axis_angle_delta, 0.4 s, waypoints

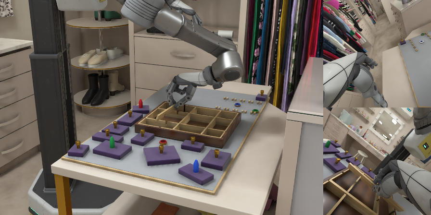R 413 -419 85, -36 15 -92, -87 30 39, 0, tips 18 45 133, 24 61 134, 5 59 132, -11 43 71. L 475 105 242, 0 0 -100, -100 0 0, 104, tips 9 10 133, 25 -112 135, 6 -113 135, -11 -113 131. Base. Camera 367 -1716 563, 0 94 -35, 100 0 0

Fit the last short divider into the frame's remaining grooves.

right position: -0.2 -0.2 -0.5; rotation: 0.16 0.09 0.98 1.3; thumb: 0.5 2.4 -1.1; index: -0.1 -1.4 -0.5; middle: 0.0 -1.1 -0.6; ring: 0.0 0.0 0.0
left position: 0.0 0.0 0.0; rotation: -0.85 -0.52 -0.03 0.1
base: 0.0 0.0 0.0
